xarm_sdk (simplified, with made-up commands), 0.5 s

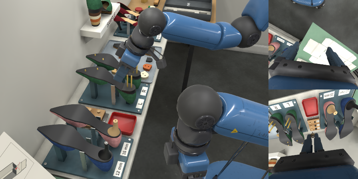R 630 -187 231, 39 -16 -91, 38 93 0, 13. L 529 184 222, 0 0 -100, 0 100 0, 94. Camera 690 477 761, -12 -74 -66, -99 15 1
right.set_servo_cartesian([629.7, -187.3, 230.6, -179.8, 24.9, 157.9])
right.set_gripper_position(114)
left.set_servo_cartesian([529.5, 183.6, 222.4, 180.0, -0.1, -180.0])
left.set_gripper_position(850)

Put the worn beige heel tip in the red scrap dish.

right.set_servo_cartesian([629.0, -187.2, 179.8, -179.9, 25.0, 157.9])
right.set_gripper_position(4)
left.set_servo_cartesian([528.9, 183.7, 171.8, 180.0, 0.0, -180.0])
